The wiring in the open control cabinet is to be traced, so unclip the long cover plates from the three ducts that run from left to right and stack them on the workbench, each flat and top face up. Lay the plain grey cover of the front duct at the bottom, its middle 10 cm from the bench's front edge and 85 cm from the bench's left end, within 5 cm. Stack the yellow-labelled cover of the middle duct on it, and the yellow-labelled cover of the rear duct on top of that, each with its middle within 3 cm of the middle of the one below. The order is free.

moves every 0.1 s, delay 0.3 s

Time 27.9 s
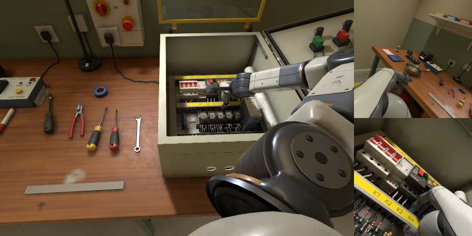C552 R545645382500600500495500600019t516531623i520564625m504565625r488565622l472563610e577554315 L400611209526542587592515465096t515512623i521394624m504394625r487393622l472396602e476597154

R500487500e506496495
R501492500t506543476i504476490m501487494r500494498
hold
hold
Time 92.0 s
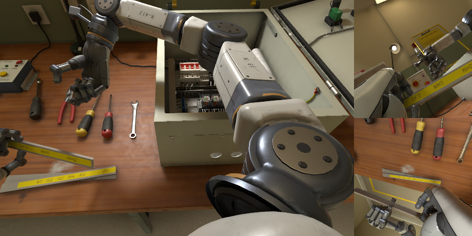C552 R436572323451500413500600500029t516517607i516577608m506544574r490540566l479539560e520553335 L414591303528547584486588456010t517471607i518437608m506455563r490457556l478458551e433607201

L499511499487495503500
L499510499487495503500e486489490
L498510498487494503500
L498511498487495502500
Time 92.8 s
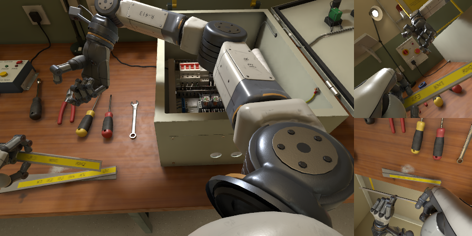C552 R436572323451500413500600500029t516517607i516577608m506544574r490540566l479539560e520553335 L412602301510578561488562423010t517471607i518437608m506455563r490457556l478458551e422600192

L499511499487494501500
L498511499487495501500
L498511499487495501500
L498511499486495500500
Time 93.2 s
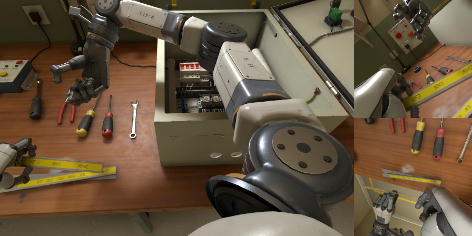C552 R436572323451500413500600500029t516517607i516577608m506544574r490540566l479539560e520553335 L411608300504589545493545411010t517471607i518437608m506455563r490457556l478458551e420598195

L498512499486495500500
L498511500487495500500
L498511500488495500500
L498510499489495499500
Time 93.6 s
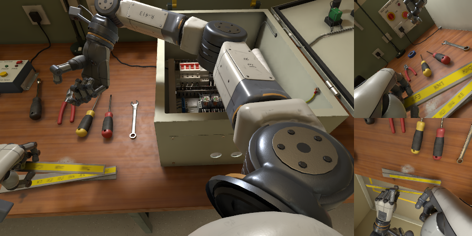C552 R436572323451500413500600500029t516517607i516577608m506544574r490540566l479539560e520553335 L410613298500597526500526403010t517471607i518437608m506455563r490457556l478458551e418596200

L498508499490496499500
L498505500493498500500
L499504500496499500500
L500502500498499500500
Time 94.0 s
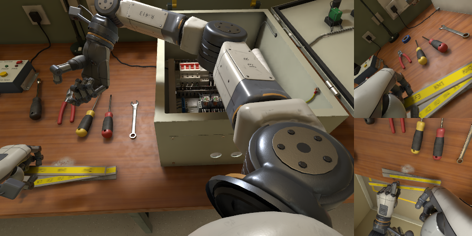C552 R436572323451500413500600500029t516517607i516577608m506544574r490540566l479539560e520553335 L409618297500600508508508401010t517471607i518437608m506455563r490457556l478458551e417595207

hold
hold
L501503501500500499500
L502506501500500498500
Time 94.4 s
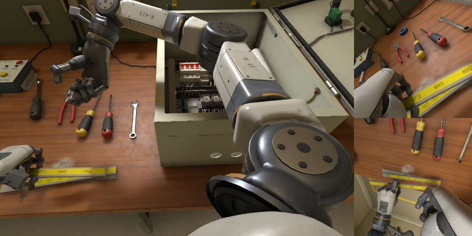C552 R436572323451500413500600500029t516517607i516577608m506544574r490540566l479539560e520553335 L409620297500600500511500401010t517471607i518437608m506455563r490457556l478458551e417594210

L503511502500501496500
L504514503501501495500
L505516503501501494500
L504515503501500494500
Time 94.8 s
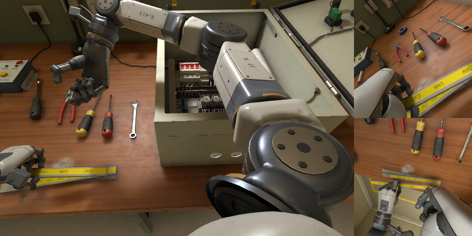C552 R436572323451500413500600500029t516517607i516577608m506544574r490540566l479539560e520553335 L409621297501600500511500401010t517471607i518437608m506455563r490457556l478458551e417594210

L504512503500500495500
L503507502
L501503501
L500501500
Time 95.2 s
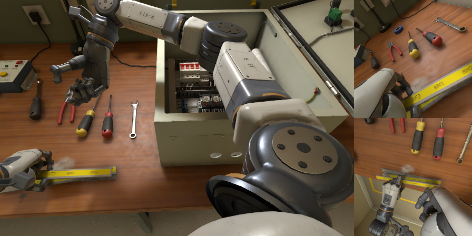C552 R436572323451500413500600500029t516517607i516577608m506544574r490540566l479539560e520553335 L411628299510600501510500400010t517471607i518437608m506455563r490457556l478458551e419596210

hold
hold
L500501500
L500502500
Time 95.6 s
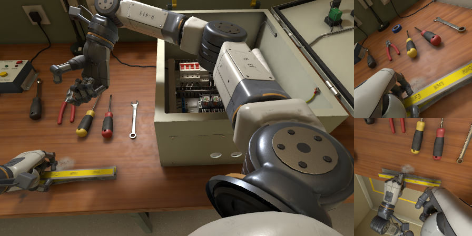C552 R436572323451500413500600500029t516517607i516577608m506544574r490540566l479539560e520553335 L412630299512599501510499400010t517471607i518437608m506455563r490457556l478458551e420597211

L500504500500500501500
L501505500
L501506500500500501500
L501506500500500502500
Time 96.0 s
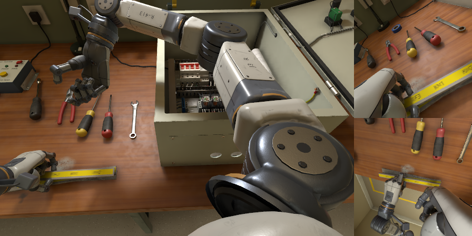C552 R436572323451500413500600500029t516517607i516577608m506544574r490540566l479539560e520553335 L412630299512599501510500400010t517471607i518437608m506455563r490457556l478458551e420597210

L501505500
L501503500
Lt500494496
hold
